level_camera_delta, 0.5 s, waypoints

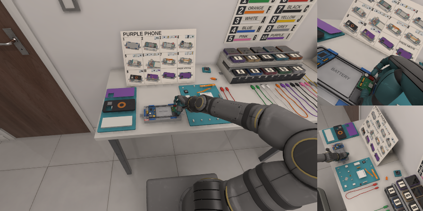R 80 524 452, -38 92 7, -7 -11 99, 22, tips 14 16 91, 13 64 92, 6 37 60. Base. Head -5 48. Camera 556, 0 74 67, 100 0 0

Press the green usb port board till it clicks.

R508490500500500500501t499501500i499500500m500500502 B500500500 E499500
